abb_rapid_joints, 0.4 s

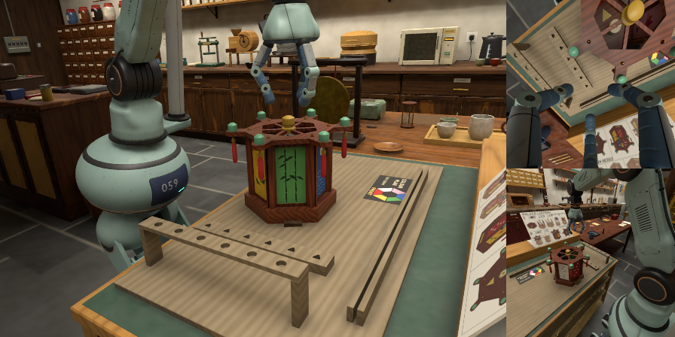R joints 10 19 83 1 71 -41, 506 -89 1104, -1 -1 -100, 86 51 -1, 59, tips 0 -38 146, 32 19 147, -33 19 146. Torso joints 272. Base. Camera 802 -658 1212, -53 77 -36, 84 54 -6
MoveAbsJ [10.0,18.7,82.8,1.1,70.8,-40.8], vmax, fine, tool0;
g_MoveTo 59.2;
Set_thumb [0.0,-37.8,146.3];
Set_index [32.4,18.9,146.5];
Set_middle [-32.7,18.5,146.4];
Set_torso [272.4];
Set_base [0.0,0.0,0.0];

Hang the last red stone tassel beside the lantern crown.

MoveAbsJ [17.8,15.8,83.7,1.8,73.2,-48.7], vmax, fine, tool0;
g_MoveTo 59.9;
Set_thumb [0.0,-38.2,146.0];
Set_index [33.1,19.2,146.4];
Set_middle [-33.0,19.2,146.3];
